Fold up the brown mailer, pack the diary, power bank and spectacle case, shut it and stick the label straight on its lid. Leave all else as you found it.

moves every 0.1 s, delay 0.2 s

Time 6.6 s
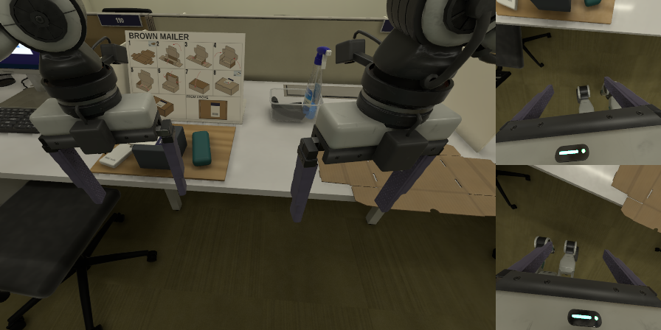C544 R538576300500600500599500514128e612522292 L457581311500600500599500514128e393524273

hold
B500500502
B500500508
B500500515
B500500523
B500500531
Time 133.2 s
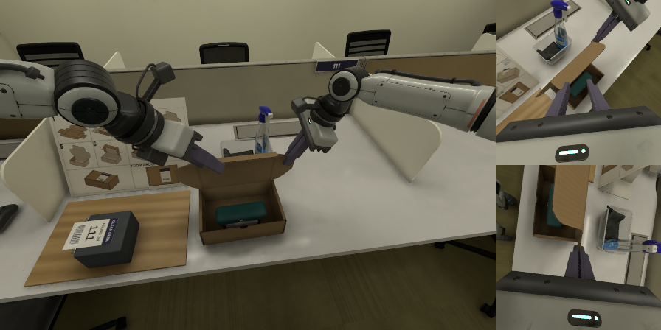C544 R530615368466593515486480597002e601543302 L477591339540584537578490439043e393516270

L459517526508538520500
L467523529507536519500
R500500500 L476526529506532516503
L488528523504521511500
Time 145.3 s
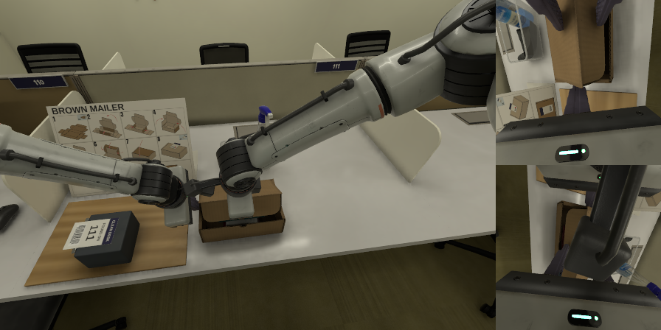C544 R495626340493589545487455588048e561522309 L466638345507589544519543411000e412528287

R500513501516500502504e489521503
R500515499513501502500e491526503
R500516497509500501513e497529503
R501512496499500500500e505515502
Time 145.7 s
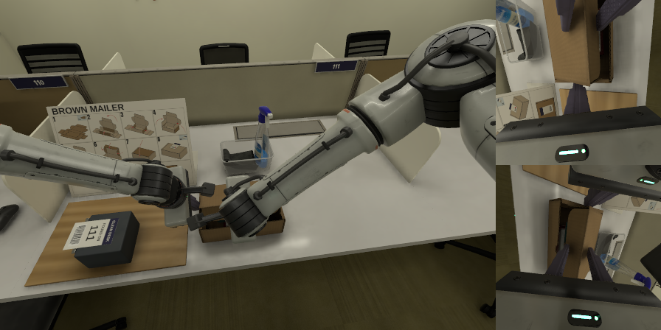C544 R495630339490577564489436576047e558531311 L466638345507589545519543411000e412528287

R501507495488501498508e508498500
R502505493483501497500
R501505490481500497504
R501505492481500498500
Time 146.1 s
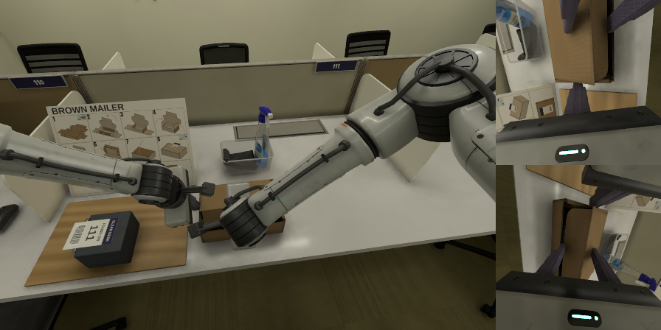C544 R496632337492583555488444582068e561532311 L466637345507589544519543411000e412527287

R501505494481500498500
R501505495481500497500
R500505496482500497500
R500510496483500498500e499508501
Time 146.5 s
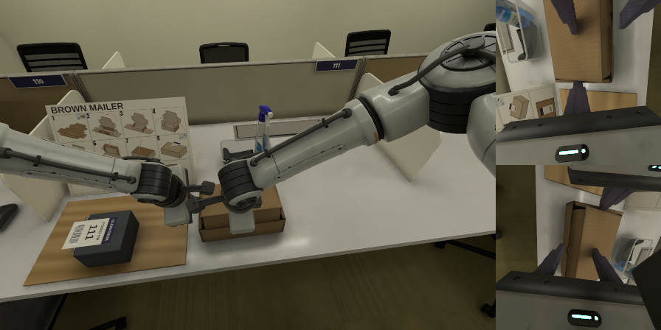C544 R496633334496595531487468594071e564531311 L466637345507589544519543411000e412527287

R500515496485500498500
R500517498490500499500
R500516499494500500500
R500510500
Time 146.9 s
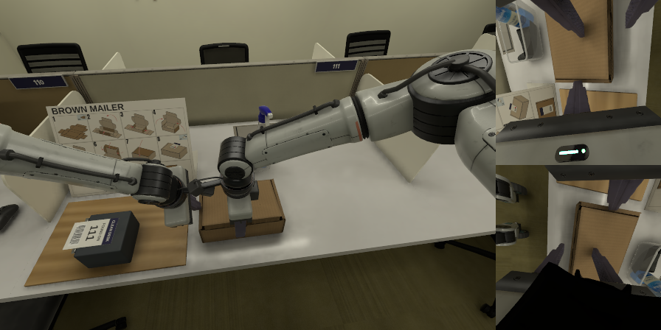C544 R496639333498599511486489598071e563537311 L466638345507589544519543411000e412528287

hold
hold
R502481501498502500500 L497486498498498500500e488499494
R505460503498507501491 L492467497497496498500e470497484
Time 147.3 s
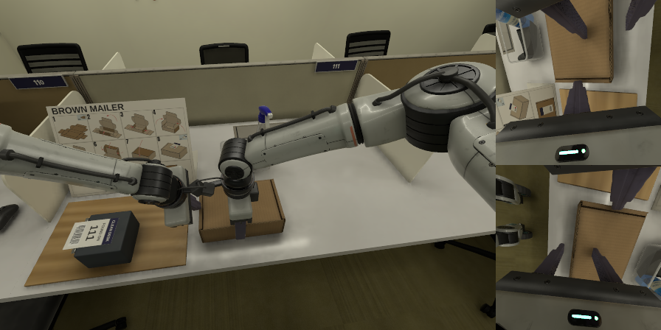C544 R496640333498599510486490598070e562538312 L466638345507589545519543411000e412528287

R513459507499518504500 L478462495494489490500e453502472
R521474510498529506483 L462472488490482483500e447505463
R527486514497536508500 L452482486487476478500
R529492515497540509479 L448486486485473476500
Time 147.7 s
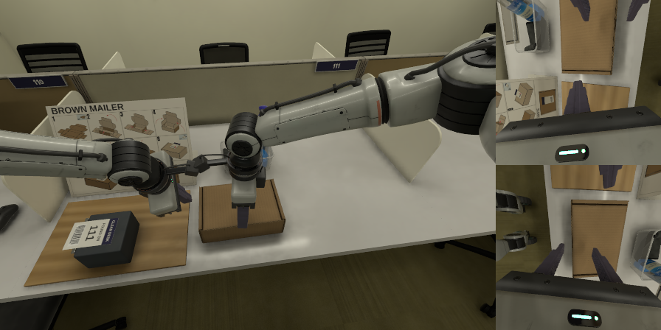C544 R502626335495600508512492599065e572530310 L456625342513592537538530413000e395529276

R531493515497541510500e537496491 L445489484485473475500
R530493516498541510491e535495489 L444490483485473475510
R530494515497542509500e533497488 L443494483485473476508
R531495515497542509491e531498487 L443498483485474476512
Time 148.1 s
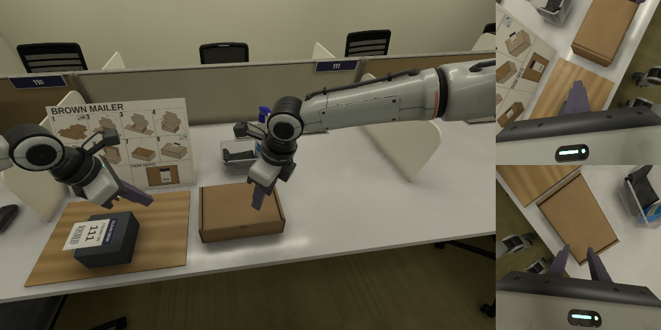C544 R515622342485598511567502574036e588528306 L433619335534590527574492434000e376534254

R531493516497541509500e529496486 L443502483486475477500
R528494514498538509500 L443506482487476478512
R517496508499524506500 L443508483487477479500
R506499503 L444510483488479480518
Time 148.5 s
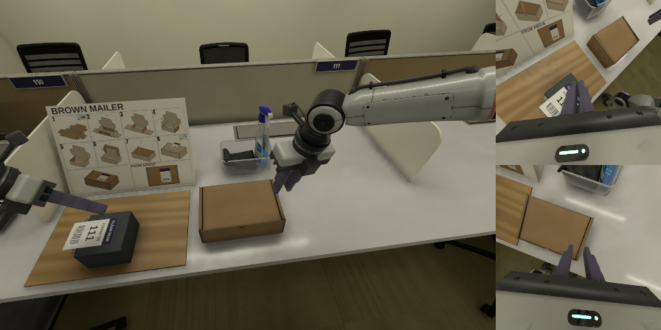C544 R528620348480596517596516522027e601527300 L408620327554580527583453470006e370541238

L451510486490481483500
R500501500500500499500 L460510489491484486520
L477514494493489490500e504517504
L491520499496493494500e504519506
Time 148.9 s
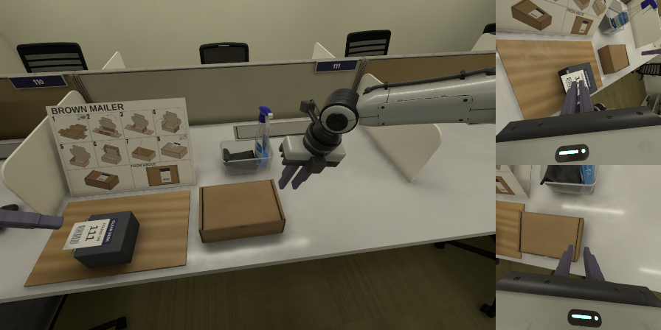C544 R529619349480596519597518514027e603527300 L386624320566568532571430502022e370547236

L498516501498496497500
hold
hold
R500500500
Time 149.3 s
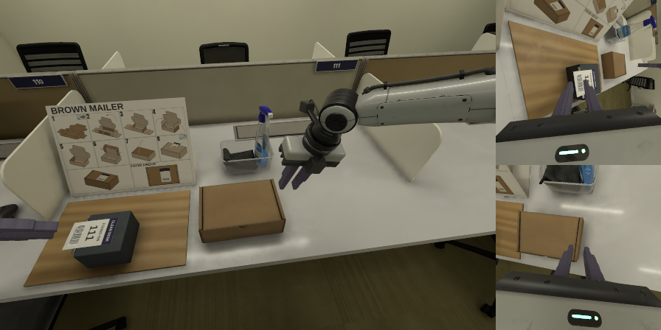C544 R529619349480596519597517514027e603527300 L384629320568565535566425510026e371552238

hold
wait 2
R499501500
hold
hold
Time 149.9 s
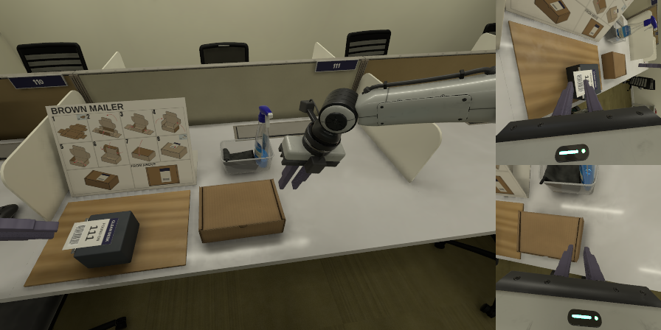C544 R529619349480596518597517514027e602527300 L384629320568565535566426510026e371552238

hold
L507509503
L514517506e503511504
L518519508e504513503
L516515507e503511503
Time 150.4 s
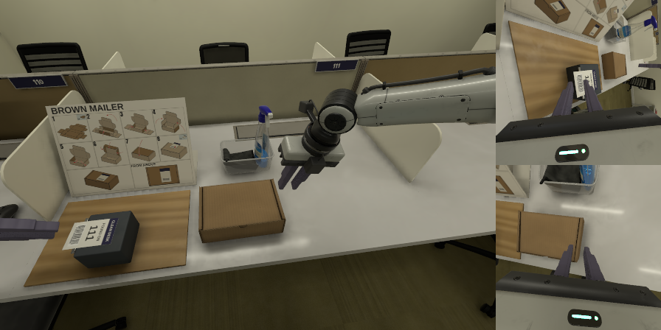C544 R529619349480596519597517514027e602527300 L386632321568565534566426510026e371554239

L512505505e501505500
L506495502e499500493
L503490500
L503489500500500500487
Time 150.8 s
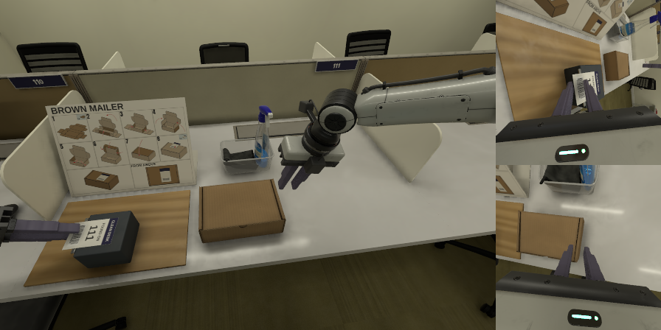C544 R529619349480596518597517514027e602527300 L392636323568565534566426510026e372557238

L502493500
L499497501500500500474
L499499500
L499499500
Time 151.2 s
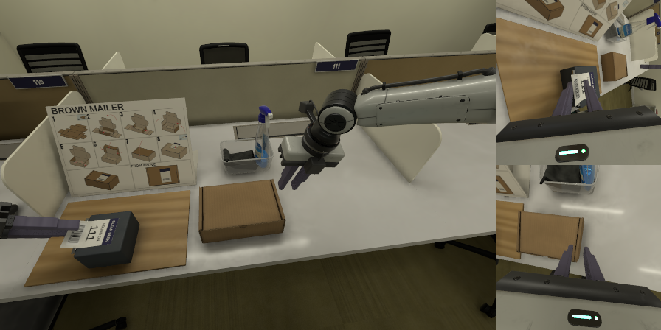C544 R529620349480596518597517514027e602527300 L393632324568565535566426510026e371556237

hold
hold
hold
L500498500
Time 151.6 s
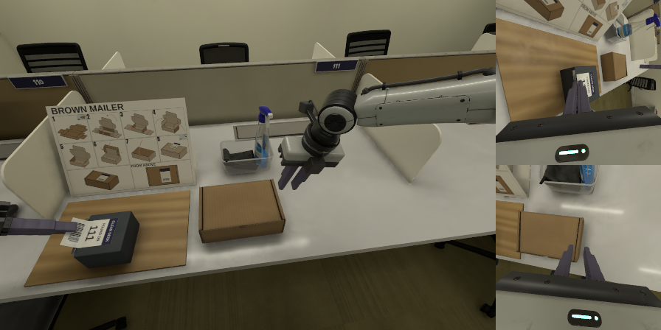C544 R529620349480596518597517514027e602527300 L392632324568565534566426510000e371556237

L502490500
L504480501
L505473501
L504469501
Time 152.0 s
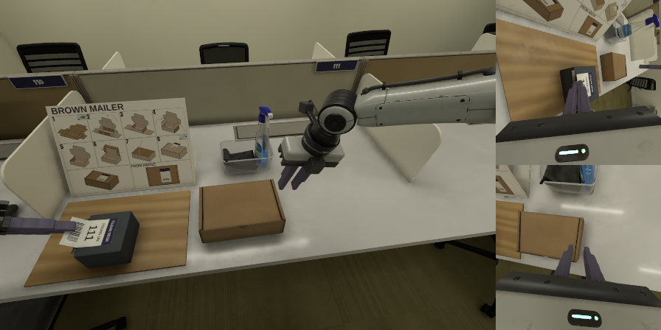C544 R529620349480596518597517514027e602527300 L393629324568565534566426510000e370554236

L505467500
L504467500
L502479500
hold
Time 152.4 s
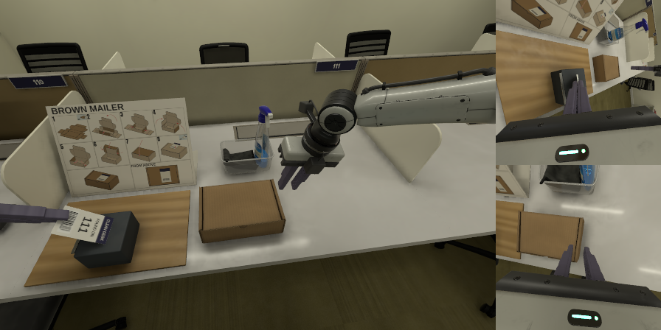C544 R529620349480596518597517514027e602527300 L395616324567565535567426510000e369549231

hold
hold
hold
hold
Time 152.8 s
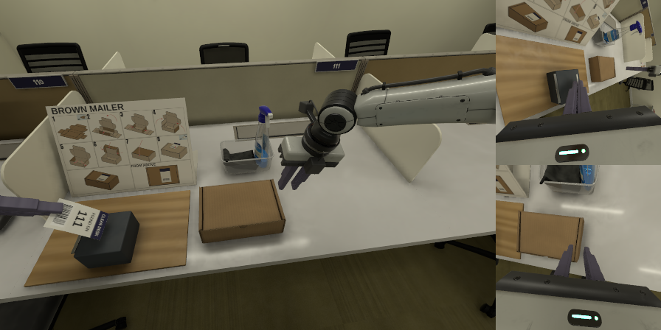C544 R529620349480596518597517514027e602527300 L395612324568565534566426510000e369548231

L523501505501490499500
L546501510501480498500
L555499509502476498500
L552499509502477497500
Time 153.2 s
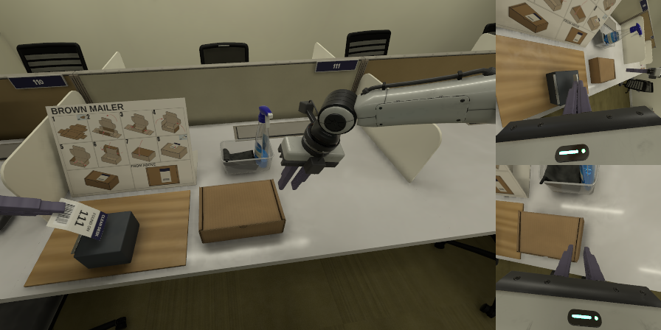C544 R529620349480596518597517514027e602527300 L402613325564564541565425516000e368547225

L542499507502482497500
L529498505502488498500
L521498504501491498500
L519500503501492498500
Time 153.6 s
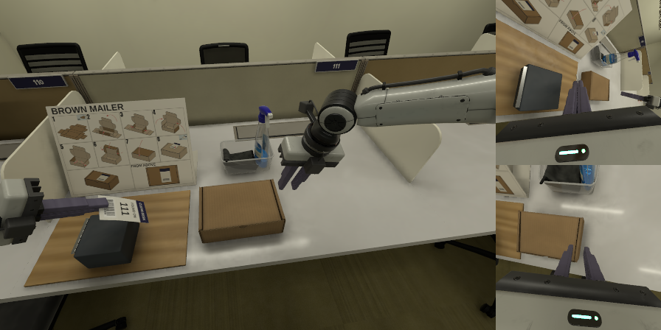C544 R529620349480596518597517514027e602527300 L421613329551562560555423532000e367546221

L518500503501493499500
L519500503501493499500
L519501503500492499500
L520501503500492499500
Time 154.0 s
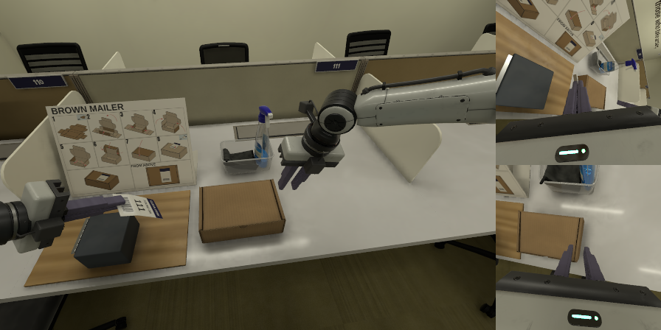C544 R529620349480596518597517514027e602527300 L429613331544560566550422537000e367546223

L520500504501491499500
L520500504501491499500
L520500505501491499500
L522501505502490499500
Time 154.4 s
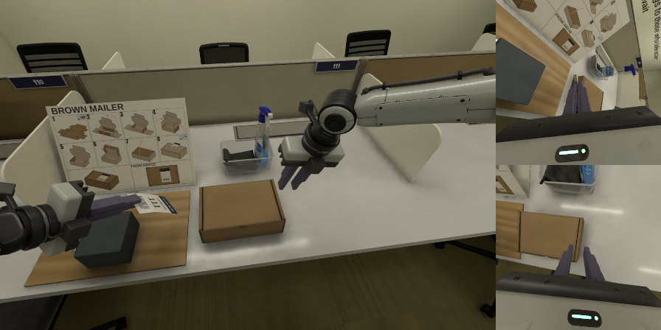C544 R529620349480596518597517514027e602527300 L438613332537559572544421543000e369552228

L533503507502485499500
L546503510503479498500
L551503511503477498500
R499501503499500501500 L551503510503477499500
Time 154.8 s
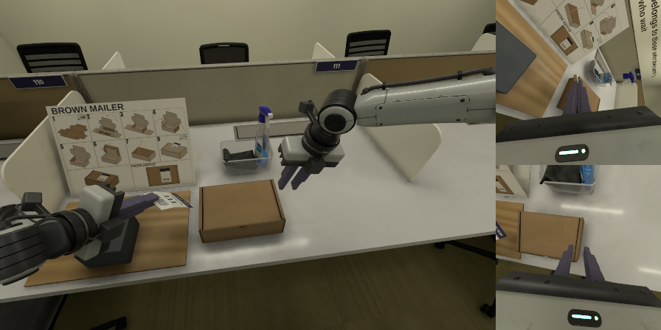C544 R529620349480596519597517514027e602527300 L451614335523557579534419548000e377568243

R491504514497499504500 L550505509503477499500
R482509527494499507500 L551506509503478499500e589551534
R478512534493498508500 L551507509503478500500e597547517
R479511532494498508500 L550507509503478500500e602539502
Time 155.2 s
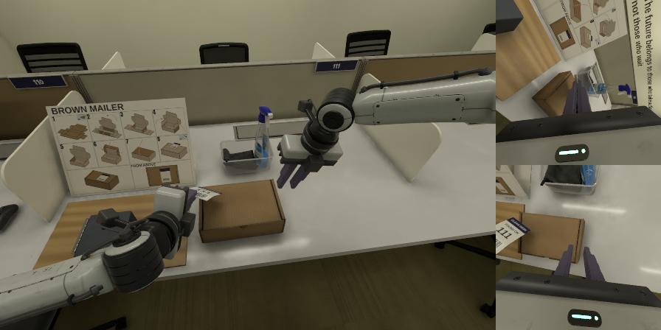C544 R526621353476596515597521515027e598532303 L473616340496553585514416553000e409592263

R487507519497499505500 L550506508503479500500e603526492
L547506507503480500500e595511488
R499499501 L530504504502488500500e559501492
hold
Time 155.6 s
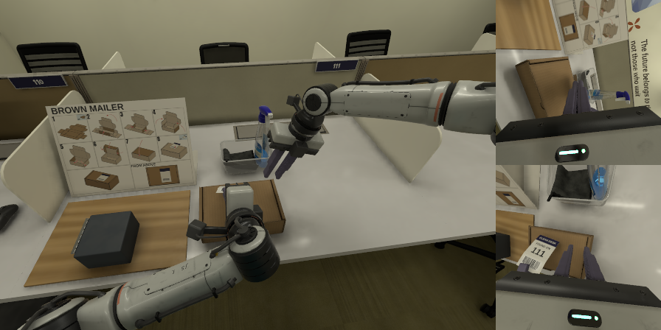C544 R519625364468594507594531514027e590539306 L494618343469550581496414551000e453603261

hold
hold
R501500500
L501500500
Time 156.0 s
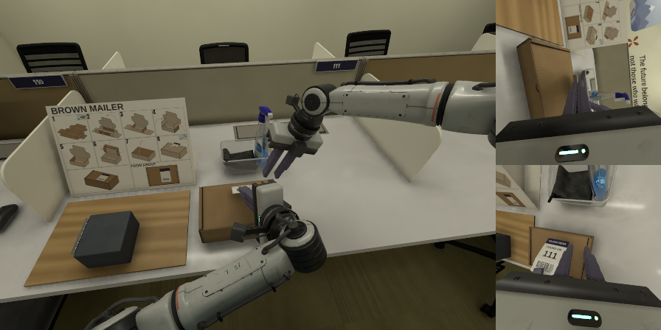C544 R519624364468594508594531515027e590538307 L499619344463549579492413549000e457603260

R501500500
hold
hold
hold
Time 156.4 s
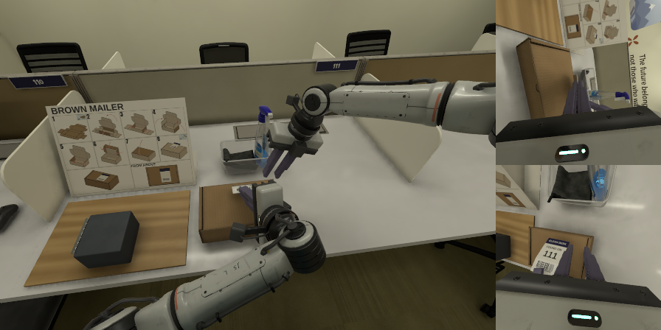C544 R519624364468594508594531515027e590538306 L499619344464549580493413549000e457603260

L500509500e503505492
L500518498e505509485
L501521494e503508485
L502519492
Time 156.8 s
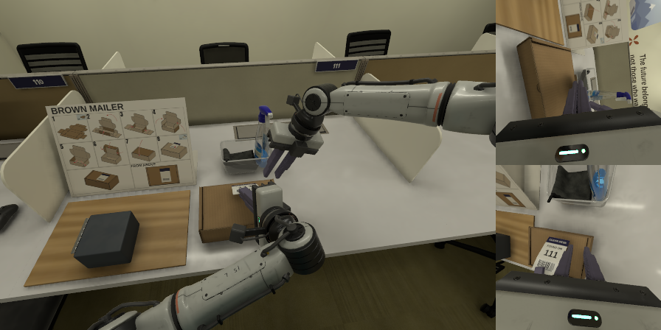C544 R519624364468594508594531515027e590538306 L499623344464549579493413550000e458605257

R500500501 L501519492
L501519493
L501518494
L500517495
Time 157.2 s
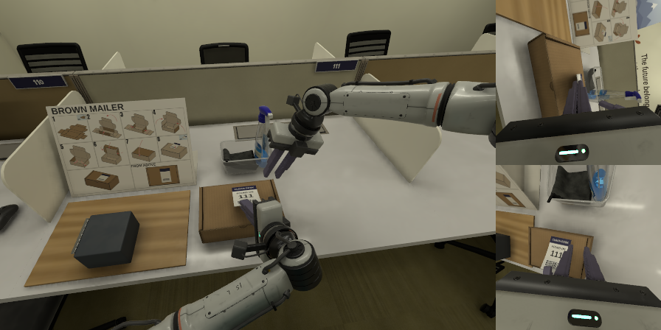C544 R519625364468594508594531515027e590539306 L500631341464548580493413549000e458608253

L500510498
hold
hold
R486504500
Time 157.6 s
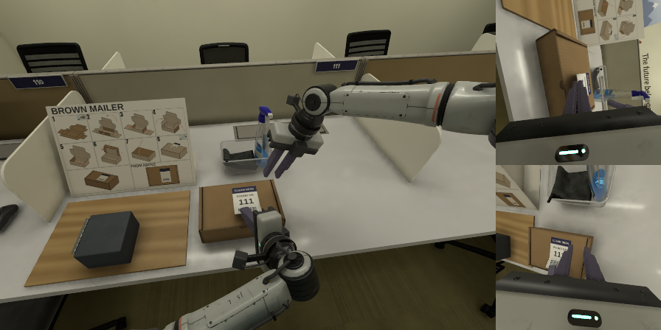C544 R519625364468594508594531515027e590539306 L500636339464548580493413549000e458608251

R471508501
R464510501
R466510501
R472510501e476505504
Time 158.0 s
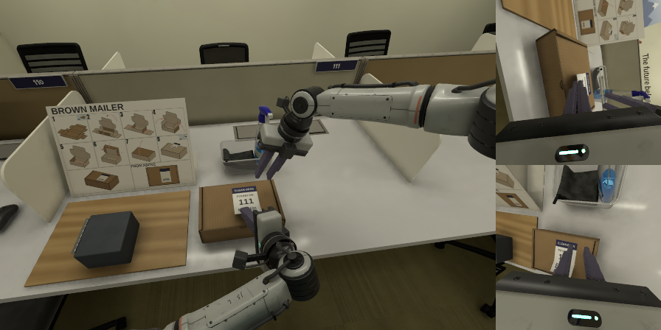C544 R509627364468594507594531515027e582541309 L500636339464549580493413549000e458608251

R479511501e480505503
R487513501e487506501
R493515500 L500501500500500500515
R498516500 L500500500
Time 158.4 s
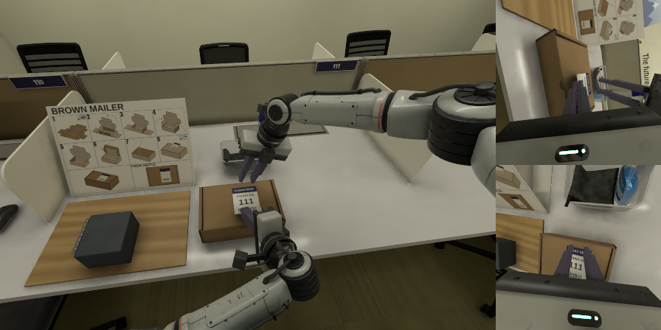C544 R500632365468594507594531514027e573544310 L500635339464549580493413549000e458608251

R500515500
R500509501
R500506500 L500500497e499499503
L501497487e497502498
